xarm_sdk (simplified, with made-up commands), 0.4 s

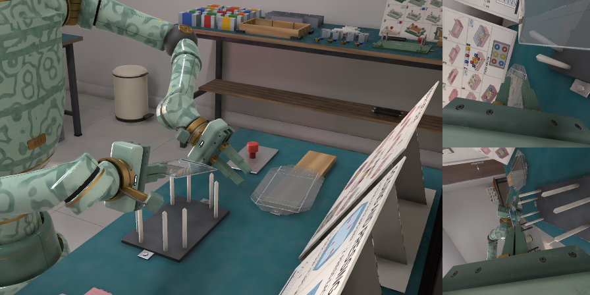R 546 -112 155, 8 95 -31, -2 -31 -95, 1. L 632 93 75, 85 -18 -49, -50 -2 -86, 24. Base. Camera 983 -849 583, -36 84 -41, 92 40 2
right.set_servo_cartesian([546.5, -111.6, 155.2, -108.1, -0.2, -4.6])
right.set_gripper_position(6)
left.set_servo_cartesian([632.4, 92.6, 75.0, -119.7, -6.2, -98.2])
left.set_gripper_position(184)
base.move(0.0, 0.0, 0.0)

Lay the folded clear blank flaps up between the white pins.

right.set_servo_cartesian([548.6, -113.2, 137.6, -108.1, -0.3, -4.6])
right.set_gripper_position(0)
left.set_servo_cartesian([634.8, 93.5, 50.5, -119.7, -6.2, -98.3])
base.move(-0.1, 0.0, 0.0)
